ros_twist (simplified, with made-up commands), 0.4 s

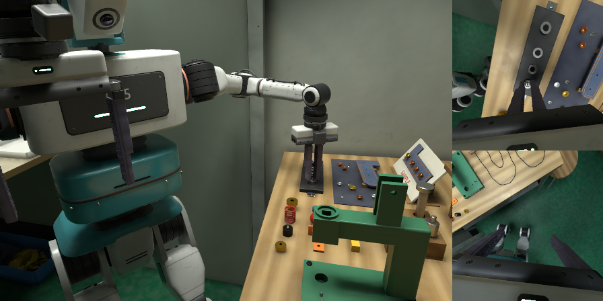R 349 -133 306, 0 0 -100, 0 -100 0, 128. L 189 543 41, 0 0 -100, 45 89 0, 16. Base. Camera 745 -165 485, -77 53 -37, 58 81 -5

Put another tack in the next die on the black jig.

right_twist: {linear: {x: 0.000, y: 0.000, z: 0.000}, angular: {x: 0.00, y: 0.00, z: 0.00}}
right_gripper: {position: 0.128}
left_twist: {linear: {x: 0.098, y: 0.018, z: 0.024}, angular: {x: 0.00, y: 0.00, z: 0.00}}
left_gripper: {position: 0.016}
cmd_vel: {linear: {x: 0.000, y: 0.000}, angular: {z: 0.000}}
